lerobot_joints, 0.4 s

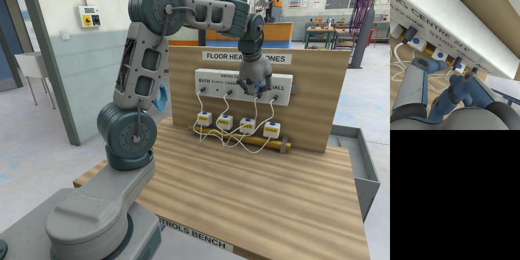R joints -3 38 16 90 -12 45 83, 677 -237 259, 47 -15 -87, -29 -96 0, 17, tips 0 -40 158, -23 0 96, 0 -4 144, 16 0 126. Torso joints 576. Base. Camera -158 -320 516, 83 34 -45, 36 -93 -3
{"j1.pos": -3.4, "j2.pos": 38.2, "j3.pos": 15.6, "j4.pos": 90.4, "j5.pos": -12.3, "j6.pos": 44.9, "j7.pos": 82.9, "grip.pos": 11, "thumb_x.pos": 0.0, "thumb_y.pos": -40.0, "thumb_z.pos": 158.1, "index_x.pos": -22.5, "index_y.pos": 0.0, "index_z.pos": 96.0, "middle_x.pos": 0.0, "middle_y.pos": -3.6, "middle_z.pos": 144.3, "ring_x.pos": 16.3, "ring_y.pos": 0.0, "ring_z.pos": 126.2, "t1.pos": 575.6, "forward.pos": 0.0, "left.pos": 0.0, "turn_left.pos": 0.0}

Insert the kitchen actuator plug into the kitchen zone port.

{"j1.pos": -1.1, "j2.pos": 45.4, "j3.pos": -0.7, "j4.pos": 102.1, "j5.pos": -20.6, "j6.pos": 50.1, "j7.pos": 81.7, "grip.pos": 1, "thumb_x.pos": 0.0, "thumb_y.pos": -39.4, "thumb_z.pos": 158.1, "index_x.pos": -23.5, "index_y.pos": 0.0, "index_z.pos": 97.9, "middle_x.pos": 0.0, "middle_y.pos": -12.9, "middle_z.pos": 135.7, "ring_x.pos": 17.8, "ring_y.pos": 0.0, "ring_z.pos": 125.2, "t1.pos": 575.6, "forward.pos": 0.0, "left.pos": 0.0, "turn_left.pos": 0.0}
